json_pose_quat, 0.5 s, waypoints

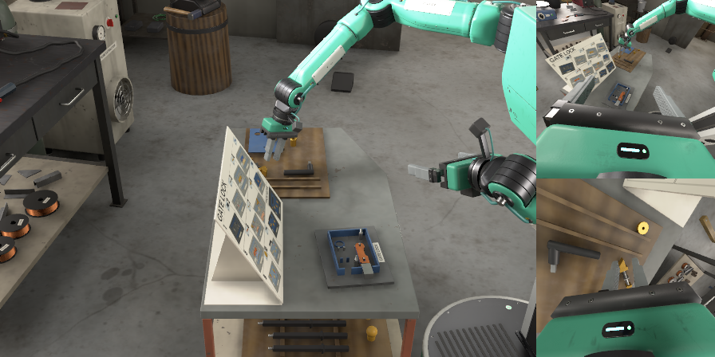R 723 -374 91, 28 9 -96, 87 39 29, 24. L 497 284 450, 25 -89 -37, -97 -26 -4, 110. Base. Camera 996 1310 1152, -13 -82 -56, -99 16 -1
{"right": {"position": [0.723, -0.374, 0.091], "rotation": [0.096, 0.539, 0.829, 0.114], "gripper": 0.024}, "left": {"position": [0.497, 0.284, 0.450], "rotation": [0.328, 0.648, -0.514, 0.456], "gripper": 0.110}, "base": [0.000, 0.000, 0.000]}

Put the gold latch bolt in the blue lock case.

{"right": {"position": [0.756, -0.433, 0.059], "rotation": [-0.003, 0.514, 0.858, 0.002]}, "left": {"position": [0.497, 0.284, 0.449]}, "base": [0.000, -0.001, 0.001]}
